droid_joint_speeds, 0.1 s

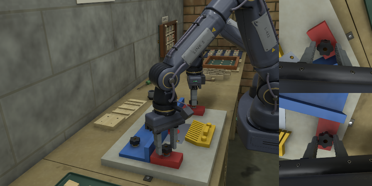R joints -13 59 51 98 -57 72 -111, 354 98 81, 0 0 -100, 32 -95 0, 34. L joints -2 22 -49 103 2 49 -79, 355 470 78, 0 0 -100, 58 82 0, 44. Torso joints 520. Base. Camera 141 1087 503, 40 -85 -35, -91 -40 -6

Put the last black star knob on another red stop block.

[0.00, 0.00, 0.00, 0.00, 0.00, 0.00, 0.00, 1.00, -0.39, 0.23, -0.58, -0.01, 0.45, 0.04, 1.77, 0.60, 0.000, 0.000, 0.000, 0.00]
